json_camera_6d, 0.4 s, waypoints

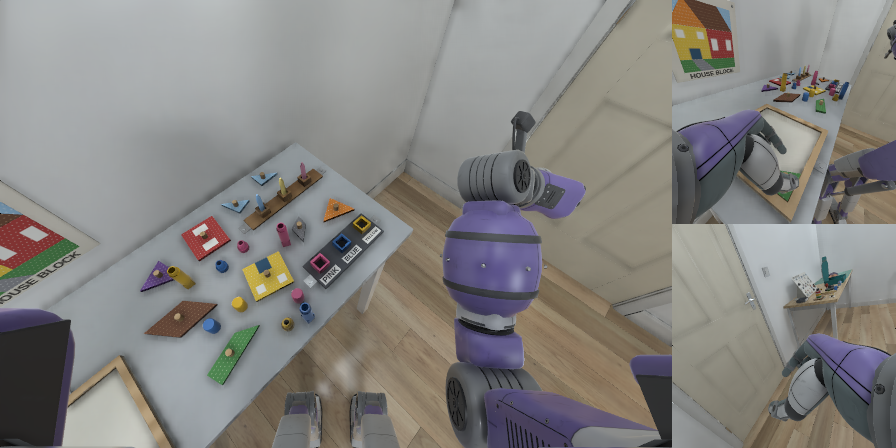R 382 -75 513, 38 -24 89, 87 43 -26, 26, tips 15 18 124, 15 75 126, 6 44 75, -10 40 66. L -407 436 371, 64 37 67, 6 85 -52, 22, tips 15 -21 125, 15 -73 126, 7 -43 71, -10 -40 64. Base. Head 0 59. Camera 592, 0 -52 -86
{"right": {"position": [0.382, -0.075, 0.513], "rotation": [0.319, -0.873, -0.370, 0.866, 0.427, -0.260], "gripper": 0.026, "thumb": [0.015, 0.018, 0.124], "index": [0.015, 0.075, 0.126], "middle": [0.006, 0.044, 0.075], "ring": [-0.010, 0.040, 0.066]}, "left": {"position": [-0.407, 0.436, 0.371], "rotation": [0.767, -0.375, -0.521, 0.060, 0.850, -0.524], "gripper": 0.022, "thumb": [0.015, -0.021, 0.125], "index": [0.015, -0.073, 0.126], "middle": [0.007, -0.043, 0.071], "ring": [-0.010, -0.040, 0.064]}, "base": [0.000, 0.000, 0.000], "head": [0.001, 1.029]}

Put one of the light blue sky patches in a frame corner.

{"right": {"position": [0.382, -0.075, 0.514], "rotation": [0.320, -0.873, -0.369, 0.866, 0.427, -0.260], "gripper": 0.026, "thumb": [0.015, 0.019, 0.124], "index": [0.015, 0.075, 0.126], "middle": [0.005, 0.044, 0.074], "ring": [-0.010, 0.040, 0.067]}, "left": {"position": [-0.368, 0.294, 0.416], "rotation": [0.742, -0.494, -0.453, 0.244, 0.828, -0.504], "gripper": 0.026, "thumb": [0.015, -0.018, 0.125], "index": [0.015, -0.075, 0.126], "middle": [0.007, -0.044, 0.074], "ring": [-0.010, -0.040, 0.065]}, "base": [0.000, 0.000, 0.000], "head": [0.001, 1.028]}
